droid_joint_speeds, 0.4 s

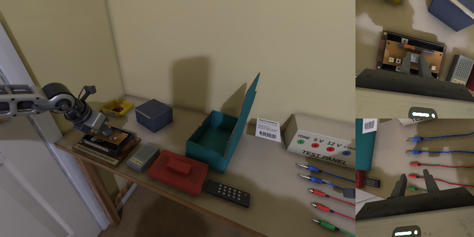R joints 28 56 -22 112 -108 73 17, 479 -246 84, 43 42 -80, 34 -90 -28, 42. L joints 33 98 -51 110 -102 44 24, 414 471 60, 47 2 -88, 4 -100 0, 19. Torso joints 337. Base. Head 26 36. Camera 118 38 446, 73 36 -59, 44 -90 0

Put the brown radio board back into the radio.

[0.00, 0.00, 0.00, 0.00, 0.00, 0.00, 0.00, 0.62, -0.01, 0.00, -0.01, -0.01, -0.01, -0.02, 0.00, 0.70, 0.000, 0.000, 0.000, 0.000, 0.00, 0.00]
